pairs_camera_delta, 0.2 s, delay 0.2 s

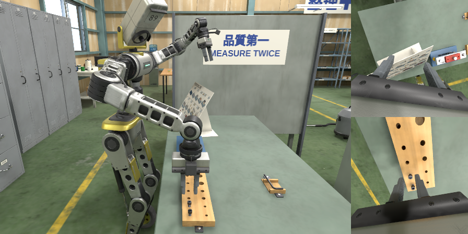R 44 229 709, -1 95 30, 100 1 -1, 27. L 199 -344 1328, 26 95 15, -46 26 -85, 74. Base. Camera 509, 0 -95 -30

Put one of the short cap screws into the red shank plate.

R: position x=-1 y=+14 z=-6 rotation rx=-0.2 ry=+0.0 rz=-0.2 | L: position x=+0 y=+0 z=+0 | base forward=+0 left=+0 turn_left=+0.0
